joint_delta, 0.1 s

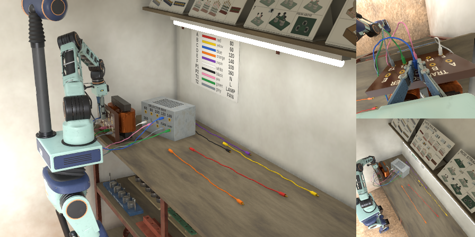R joints -80 46 -26 84 18 53 50, 307 512 130, 7 0 -100, -1 100 0, 12. Torso joints 423. Base. Camera -509 -1988 966, 43 85 -31, 89 -46 -1

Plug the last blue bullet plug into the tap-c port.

R497500497499496501504512 B500500500
